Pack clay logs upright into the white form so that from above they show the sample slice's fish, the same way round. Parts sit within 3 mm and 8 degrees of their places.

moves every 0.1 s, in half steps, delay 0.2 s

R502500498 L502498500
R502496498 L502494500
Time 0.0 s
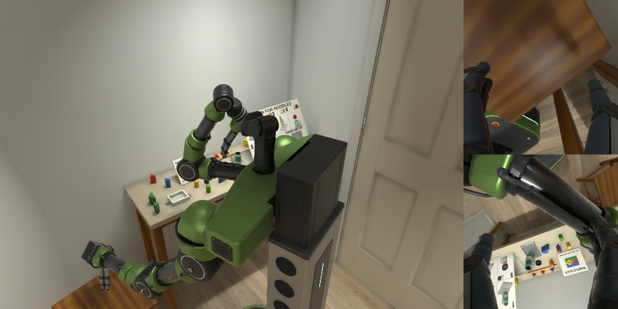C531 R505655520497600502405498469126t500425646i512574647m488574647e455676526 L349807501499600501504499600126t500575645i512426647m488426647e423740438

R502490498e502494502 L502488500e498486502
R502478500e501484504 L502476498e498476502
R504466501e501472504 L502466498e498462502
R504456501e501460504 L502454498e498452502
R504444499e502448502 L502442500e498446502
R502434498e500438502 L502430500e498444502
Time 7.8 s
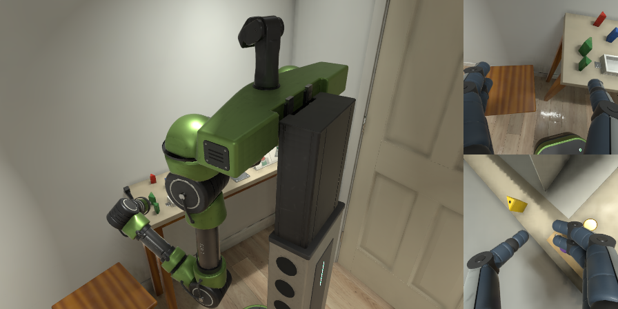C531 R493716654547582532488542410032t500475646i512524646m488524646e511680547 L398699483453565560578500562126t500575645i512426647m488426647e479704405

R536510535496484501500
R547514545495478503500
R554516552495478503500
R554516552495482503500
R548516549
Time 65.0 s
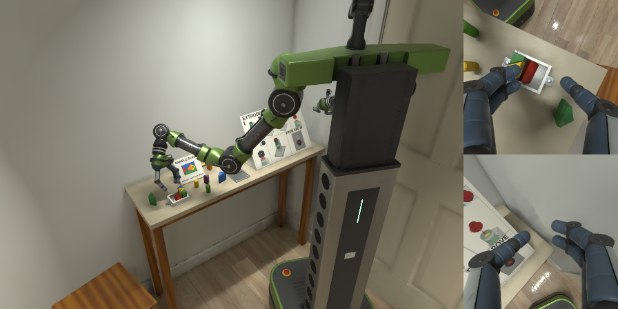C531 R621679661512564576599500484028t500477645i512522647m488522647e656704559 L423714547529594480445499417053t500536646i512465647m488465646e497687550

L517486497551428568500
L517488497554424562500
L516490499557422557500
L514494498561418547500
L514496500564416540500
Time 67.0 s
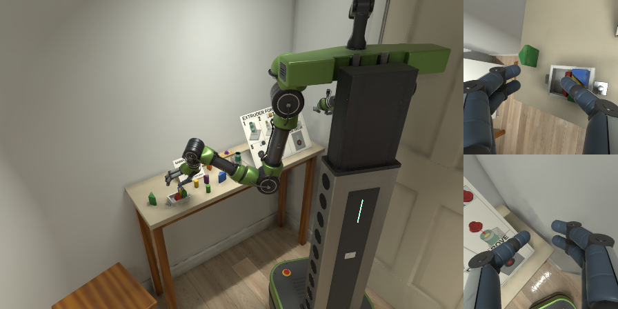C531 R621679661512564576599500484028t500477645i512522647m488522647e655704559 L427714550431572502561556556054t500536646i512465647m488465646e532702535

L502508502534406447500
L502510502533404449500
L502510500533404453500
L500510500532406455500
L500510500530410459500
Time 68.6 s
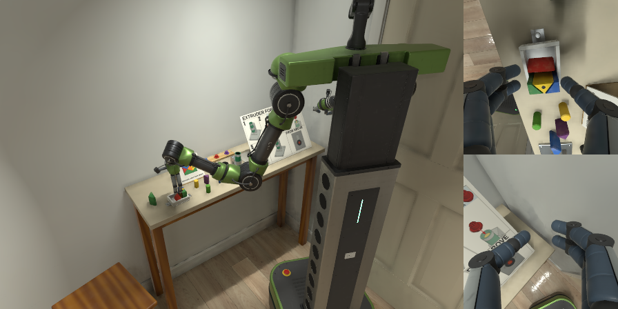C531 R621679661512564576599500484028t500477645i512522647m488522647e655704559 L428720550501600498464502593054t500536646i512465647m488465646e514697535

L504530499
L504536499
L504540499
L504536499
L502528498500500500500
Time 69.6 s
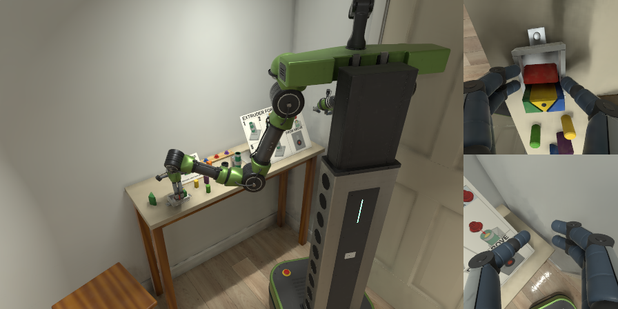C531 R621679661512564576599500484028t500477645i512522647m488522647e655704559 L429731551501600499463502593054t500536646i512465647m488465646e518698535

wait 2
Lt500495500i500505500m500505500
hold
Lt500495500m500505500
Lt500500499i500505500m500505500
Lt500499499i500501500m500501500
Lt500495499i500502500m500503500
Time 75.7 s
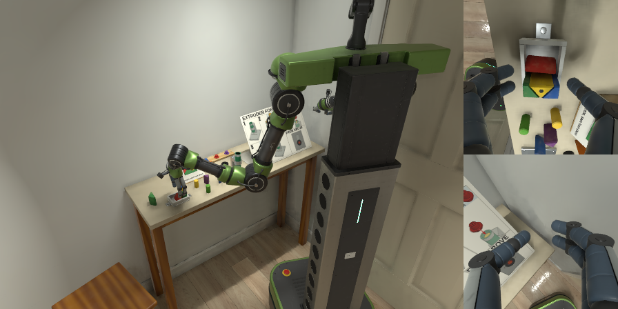C531 R621679661512564576599500484028t500477645i512522647m488522647e655704559 L430725551501600500447500585065t500542642i512459643m488461641e520699535

Lt500496500i500503499m500504498
Lt500498499i500501500m500501500
Lt500496498i500503499m500503500
Lt500497498i500502499m500502500
hold
Lm500501499
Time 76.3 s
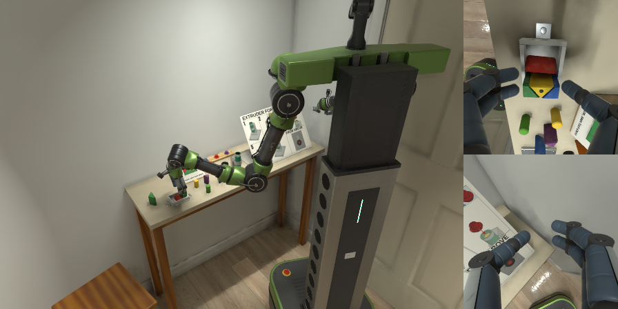C531 R621679661512564576599500484028t500477645i512522647m488522647e655704559 L430725551501600500447500585052t500535635i512466637m488466636e520699535

Lt500502500i500498500m500498500
Lt500500499i500500499m500500499
Lt500499499
hold
Lt500502499i500499498m500499499
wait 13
L501502496500504500500
L499510496500512500500
L495522495498522500500
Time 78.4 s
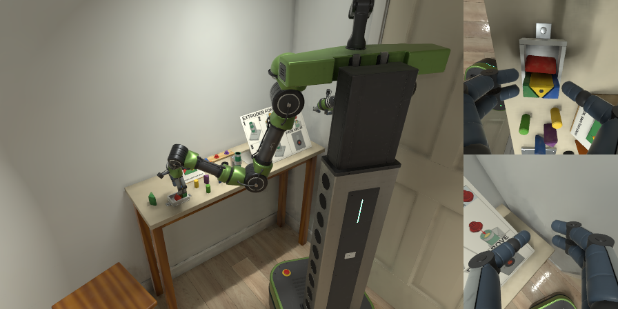C531 R621679661512564576599500484028t500477645i512522647m488522647e655704559 L430725551501600500447500585052t500535633i512466634m488466634e520699535

L493532495496530497500
L495536495496526497500
L498536498498518498500
L502530498498510500500
L502522498
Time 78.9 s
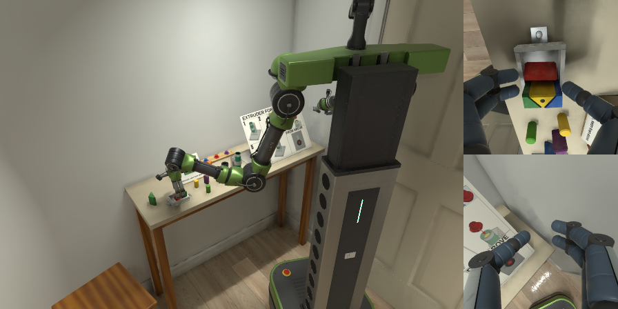C531 R621679661512564576599500484028t500477645i512522647m488522647e655704559 L429730551502600499459502591052t500535633i512466634m488466634e518698535

hold
hold
Lt500501501
hold
hold
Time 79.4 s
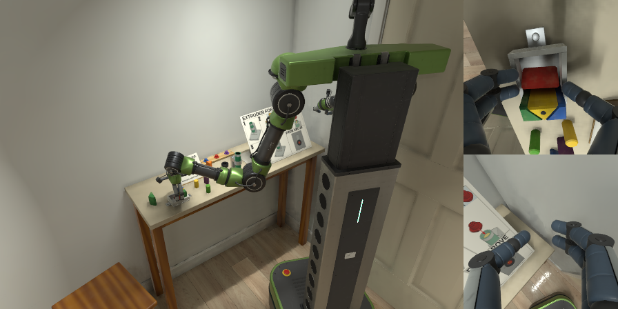C531 R621679661512564576599500484028t500477645i512522647m488522647e655703559 L429734551501600498463502593052t500535632i512466634m488466634e518698535

Lt500495498i500505497m500504497
Lm500504496
Lm500504497
Lt500501500i500499500m500499500
Lt500499500i500502500m500502500
hold
Lt500498499i500502499
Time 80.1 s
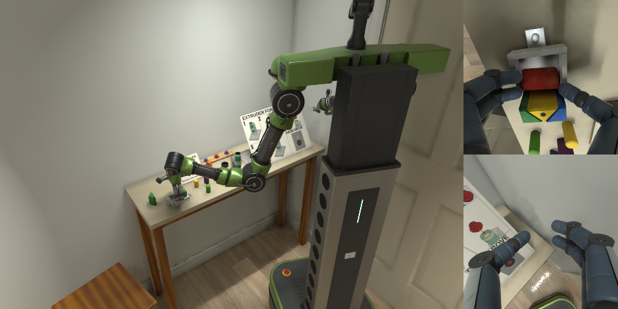C531 R621679661512564576599500484028t500477645i512522647m488522647e655704559 L429734551502600498463502593044t500531630i512469631m488469631e518699535

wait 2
L502498498t500507506i500492505m500492505
L502494498t500509507m500491506
L502490498t500510507i500494504m500491505
L502488498502500502500t500510505m500498501
L502478500
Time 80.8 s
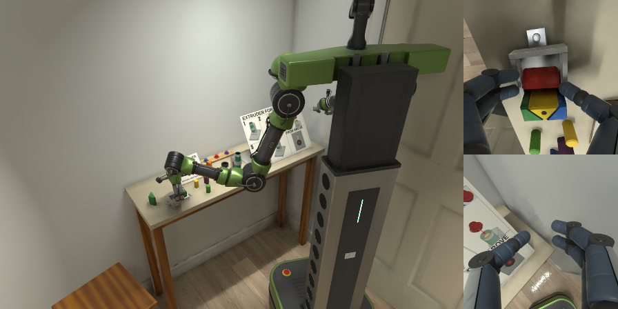C531 R621679661512564576599500484028t500477645i512522647m488522647e655703559 L429733550501600498463502593051t500533633i512465635m488464636e518698535

L502466500501500504500t500504501
L502456498501500504500t500498499m500501500
L504454499501500504500t500496498m500501500
L502460498
L502468500
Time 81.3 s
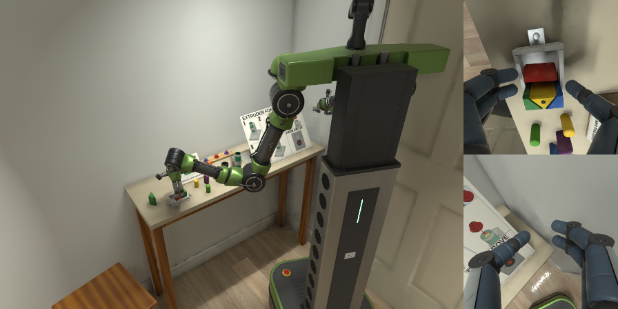C531 R621679661512564576599500484028t500477645i512522647m488522647e655704559 L429728551499600499463501593059t500540636i512464636m488463636e518698535

hold
L502488498
hold
hold
hold
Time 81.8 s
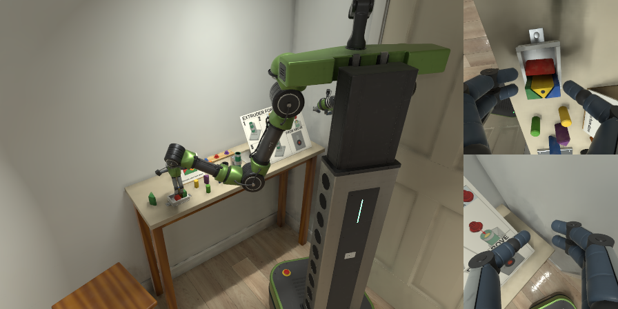C531 R621679661512564576599500484028t500477645i512522647m488522647e655704559 L429724551499600499463501593056t500537635i512464636m488464636e517698535

hold
Lt500502501i500498502m500498501
Lt500511507i500489507m500490507
Lt500524511i500476511m500476511
Lt500529509i500472509m500472509
Lt500524504i500477504m500477504
Lt500513501i500488501m500488501
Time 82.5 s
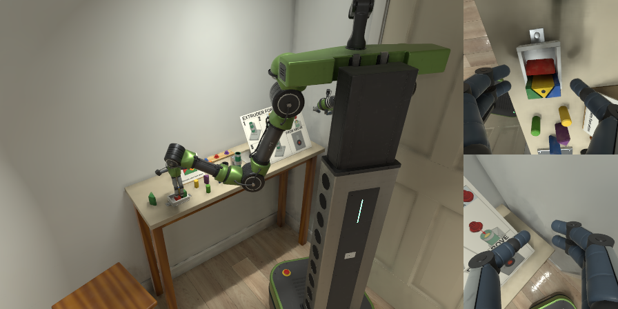C531 R621679661512564576599500484028t500477645i512522647m488522647e655704559 L429723551499600499463501593090t500554644i512447645m488447645e517698535

Lt500508499i500492499m500492499
Li500495500
Li500497500
Lt500491500i500510500m500509500
Lt500488500i500512500m500513500
Lt500488500i500511500m500512500
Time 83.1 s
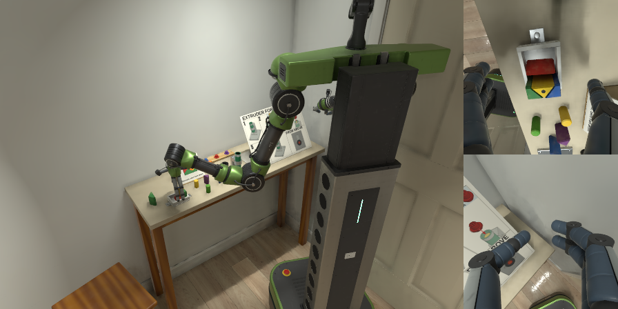C531 R621679661512564576599500484028t500477645i512522647m488522647e655704559 L429723551499600499463501593126t500575645i512426647m488427646e517698535

Lt500489500i500510500m500511500
Lt500489500i500511500m500512500
Lt500489500i500511500m500512500
Lt500489500i500511500m500511500
Lt500489500i500511500m500512500
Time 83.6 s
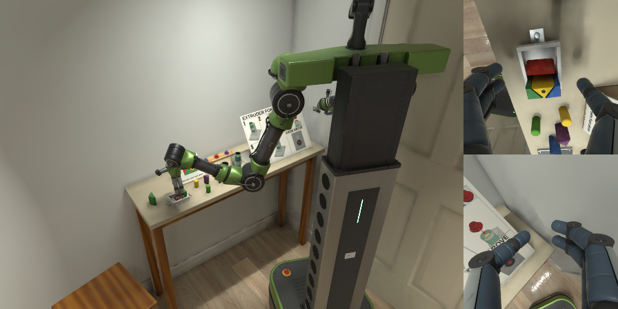C531 R621679661512564576599500484028t500477645i512522647m488522647e655704559 L429723551499600499463501593096t500557646i512444647m488445647e517698535

Lt500489500i500511500m500512500
Lt500489500i500511500m500512500
Lt500489500i500512500m500505500
Lt500495500i500505500m500505500
Lt500496500i500505500m500504500
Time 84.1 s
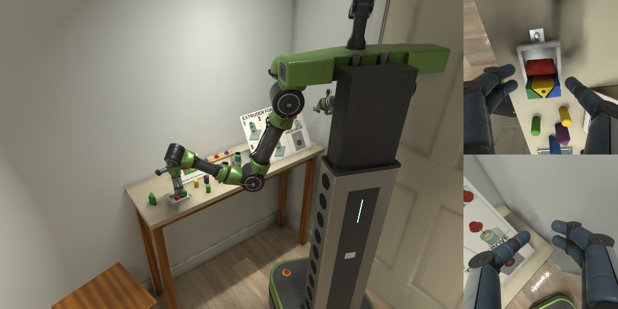C531 R621679661512564576599500484028t500477645i512522647m488522647e655704559 L429723551499600499463501593062t500541646i512460647m488463647e517698535

Lt500496499i500502499m500505499
Lt500498500m500502500
Lt500499500i500501500
hold
hold
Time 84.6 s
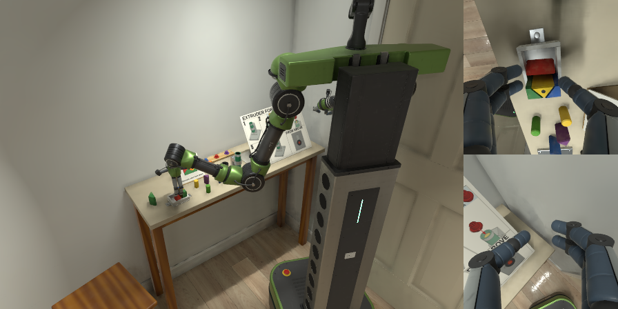C531 R621679661512564576599500484028t500477645i512522647m488522647e655704559 L429723551499600499463501593048t500533646i512468647m488468647e517698535

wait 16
L500502498
L500508498
L500518498
L502526498502500502500
L502530498
L502528498
L502522498
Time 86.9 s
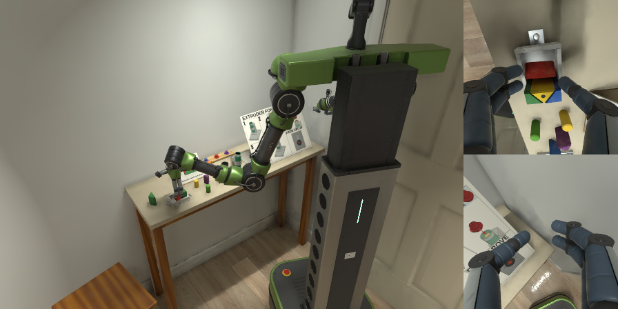C531 R621679661512564576599500484028t500477645i512522647m488522647e655704559 L428727551498600499463500593048t500533646i512468647m488468647e517698535

L502516498
hold
L502504498
hold
hold
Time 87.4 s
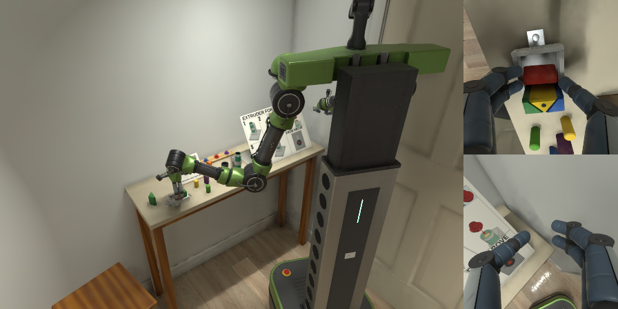C531 R621679661512564576599500484028t500477645i512522647m488522647e655703559 L428730551498600499463500593048t500533646i512468647m488468647e519699535

Lt500498500i500501500m500501500
Lt500495499i500504499m500504499
hold
Lt500495499
Li500503500m500503500
Lm500504500
hold
Lt500497500
Li500501500m500504500
L502500500
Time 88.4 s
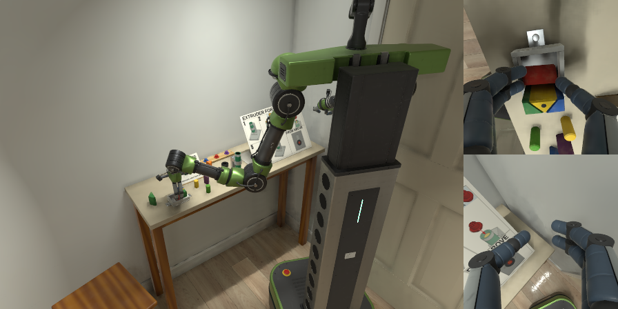C531 R621679661512564576599500484028t500477645i512522647m488522647e655704559 L428730551498600499463500593039t500528645i512474646m488470646e519699535

L502498498t500496499i500501500m500505500
L502494498i500501500
L500492498
L498488498i500501500m500505499
L497486495t500499500
Lm500501500
Lt500503501i500498501m500498501
L501494496t500503501
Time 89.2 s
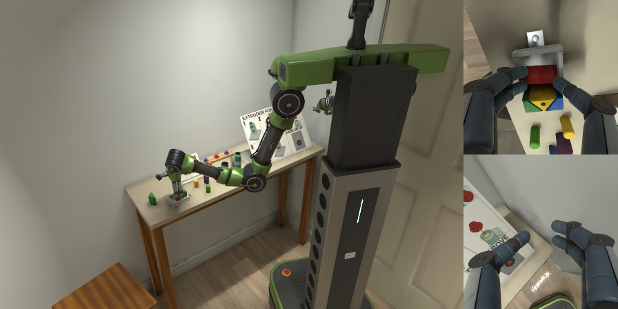C531 R621679661512564576599500484028t500477645i512522647m488522647e655704559 L428729550498600500463500593033t500525644i512475646m488475646e518699535

hold
L502496498i500499500m500499500
hold
Lt500505500i500495500m500495500
L506500503496502501500
L509500506494504501500
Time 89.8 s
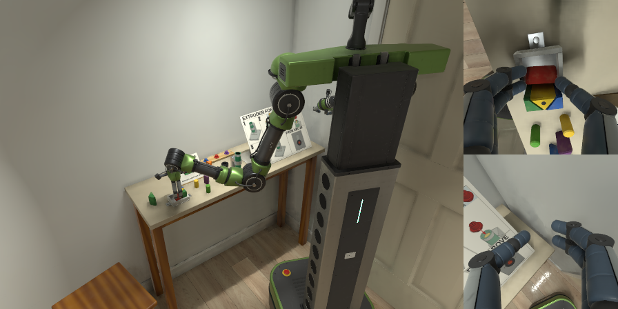C531 R621679661512564576599500484028t500477645i512522647m488522647e655704559 L428728550498600500463500593038t500528645i512473647m488473647e518698535

L509500506494504501500
L508500503496502501500
L504504499
L502506498
L502508498
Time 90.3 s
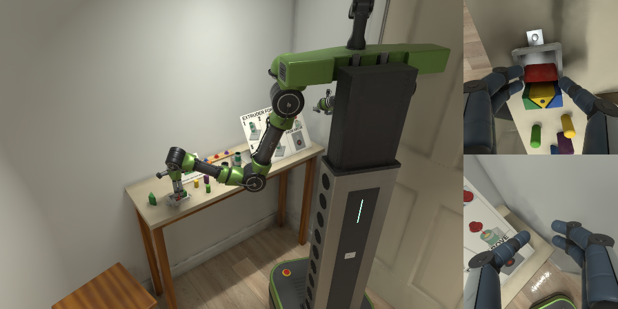C531 R621679661512564576599500484028t500477645i512522647m488522647e655704559 L428729551497600497465502594047t500533645i512469647m488469647e518699535

L502508498
L502506498
L502504500
L500504502
L497504504
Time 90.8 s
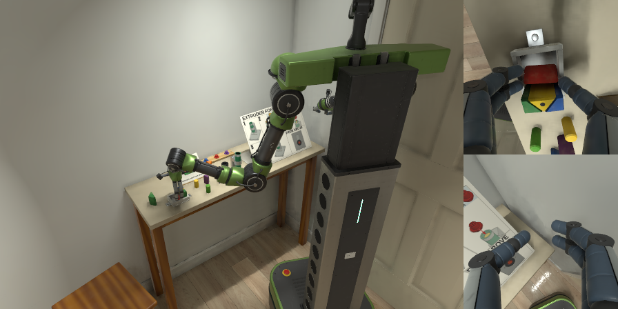C531 R621679661512564576599500484028t500477645i512522647m488522647e655704559 L428730551497600496465503594047t500533645i512469647m488469647e519699535

L497502506
hold
hold
hold
L502500498
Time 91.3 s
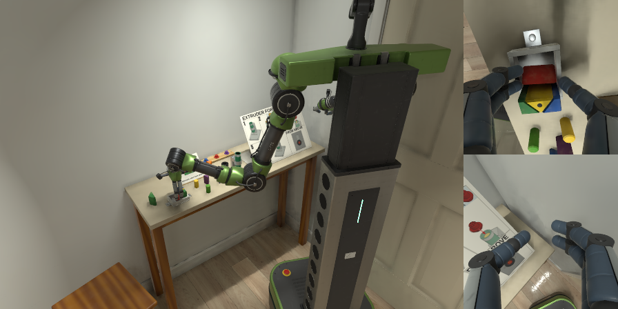C531 R621679661512564576599500484028t500477645i512522647m488522647e655704559 L428731552497600496465503594048t500533645i512468647m488467646e518699535

L503500496
Lm500502500
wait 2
L503498496505500497500t500503500i500497500m500498500
L503494494505500495500
L503494494502500498500m500497501
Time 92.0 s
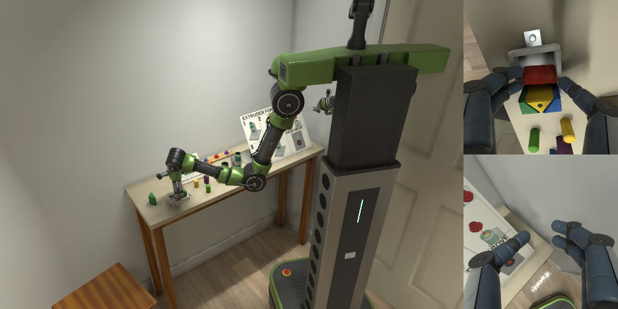C531 R621679661512564576599500484028t500477645i512522647m488522647e655704559 L428731552497600496465503594047t500533645i512468647m488468646e518699535

L503494496497500508500
L506494499491498519500m500499500
L508494501485498526500
L508494503482500533500
L508494503477500539500
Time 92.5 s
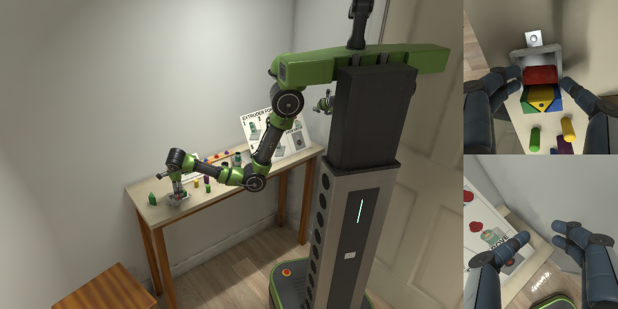C531 R620679661512564576599500484028t500477645i512522647m488522647e655704559 L428730551496600496464503593053t500535645i512466647m488465647e519699535

L508496501477500541500
L508496501474500542500
L510496502476500543500
L510498502474500542500
L510498502476500543500
